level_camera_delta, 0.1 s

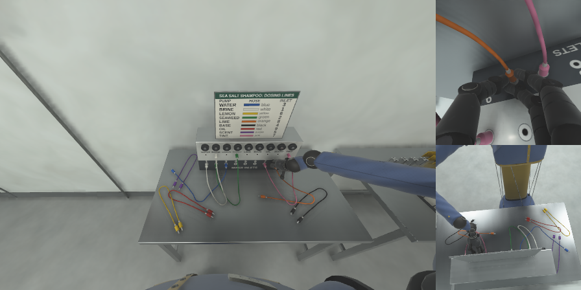R 411 806 641, 6 79 61, -93 -18 33, 0, tips 0 -10 175, 15 19 179, -15 1 175. Base. Camera 1748, 0 68 73, 100 1 0

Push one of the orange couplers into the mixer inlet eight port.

R500500505t500509496i500487496m500499500 B500500500
